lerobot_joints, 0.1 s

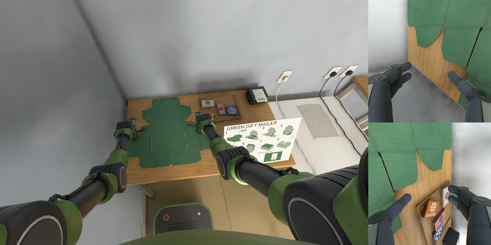R joints -8 23 41 -2 -54 10, 678 -159 63, 77 -2 -64, 64 -2 77, 73, tips 0 -46 146, 12 44 147, -12 44 147. L joints 3 21 45 0 -55 -1, 673 255 63, 77 4 -64, -64 -3 -77, 73, tips 0 46 146, 12 -44 147, -12 -44 147. Torso joints 833. Base. Camera 103 -7 1022, 51 -5 -86, -10 -99 0
{"right_j1.pos": -7.8, "right_j2.pos": 23.0, "right_j3.pos": 41.2, "right_j4.pos": -1.9, "right_j5.pos": -54.0, "right_j6.pos": 10.1, "right_grip.pos": 58, "right_thumb_x.pos": 0.0, "right_thumb_y.pos": -45.5, "right_thumb_z.pos": 146.0, "right_index_x.pos": 11.5, "right_index_y.pos": 44.2, "right_index_z.pos": 146.9, "right_middle_x.pos": -11.5, "right_middle_y.pos": 44.2, "right_middle_z.pos": 146.9, "left_j1.pos": 3.4, "left_j2.pos": 20.8, "left_j3.pos": 44.7, "left_j4.pos": 0.1, "left_j5.pos": -55.2, "left_j6.pos": -0.6, "left_grip.pos": 58, "left_thumb_x.pos": 0.0, "left_thumb_y.pos": 45.5, "left_thumb_z.pos": 145.9, "left_index_x.pos": 11.5, "left_index_y.pos": -44.1, "left_index_z.pos": 146.9, "left_middle_x.pos": -11.5, "left_middle_y.pos": -44.1, "left_middle_z.pos": 146.9, "t1.pos": 832.8, "forward.pos": 0.0, "left.pos": 0.0, "turn_left.pos": 0.0}

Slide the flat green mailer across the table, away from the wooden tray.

{"right_j1.pos": -7.8, "right_j2.pos": 24.2, "right_j3.pos": 37.7, "right_j4.pos": -1.9, "right_j5.pos": -51.8, "right_j6.pos": 10.2, "right_grip.pos": 58, "right_thumb_x.pos": 0.0, "right_thumb_y.pos": -45.8, "right_thumb_z.pos": 146.0, "right_index_x.pos": 11.5, "right_index_y.pos": 44.6, "right_index_z.pos": 146.9, "right_middle_x.pos": -11.5, "right_middle_y.pos": 44.6, "right_middle_z.pos": 146.9, "left_j1.pos": 3.3, "left_j2.pos": 21.9, "left_j3.pos": 41.2, "left_j4.pos": 0.1, "left_j5.pos": -52.9, "left_j6.pos": -0.7, "left_grip.pos": 58, "left_thumb_x.pos": 0.0, "left_thumb_y.pos": 45.4, "left_thumb_z.pos": 146.1, "left_index_x.pos": 11.5, "left_index_y.pos": -44.3, "left_index_z.pos": 146.9, "left_middle_x.pos": -11.5, "left_middle_y.pos": -44.3, "left_middle_z.pos": 146.9, "t1.pos": 832.8, "forward.pos": 0.0, "left.pos": 0.0, "turn_left.pos": 0.0}
